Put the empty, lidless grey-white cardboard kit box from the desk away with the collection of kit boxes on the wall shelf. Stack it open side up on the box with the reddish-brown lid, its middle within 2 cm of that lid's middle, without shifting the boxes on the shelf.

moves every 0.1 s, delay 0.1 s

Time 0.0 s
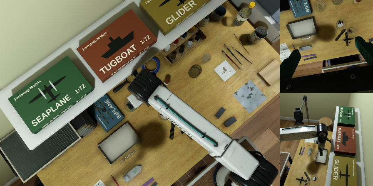C580 R506737283500600500578500563110

hold
R500506498501500501500
R499515495504500503500
R498525492506501505500
R497534489508501507500
R497541487510501508500
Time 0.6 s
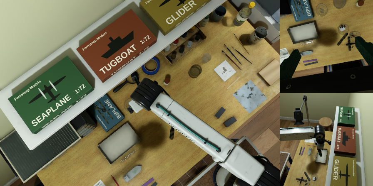C580 R505748280493599509579500562110

R497545485511502509500
R496547485512501509500
R496547484511501508460
R497547484510501508460
R497547485510501508464
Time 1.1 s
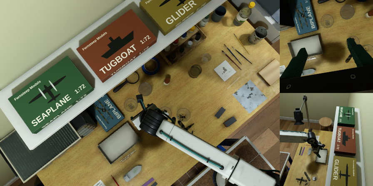C580 R503774271478593529580500560070

R497546484510501508500
R497547484509501507500
R498547484508501506500
R497548484507500505500
R498547484506500504500
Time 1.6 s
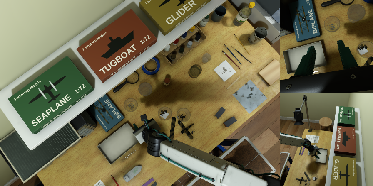C580 R502798264469584544581500558045

R498547484505500504500
R498547483504499504500
R498546484504499503500
R498546485504499503500
R498547484504499504500
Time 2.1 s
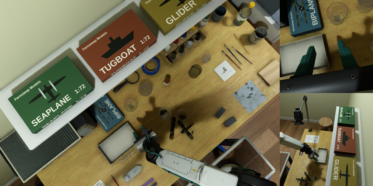C580 R501827254463577551580499560045

R498545485504498504500
R498541487504498504500
R499533489503498503500
R499525492502499502500
R499515495502499502500
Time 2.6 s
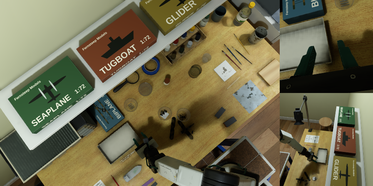C580 R500847247457572555578500562045

hold
hold
hold
R500500501
R498504504
R496508508
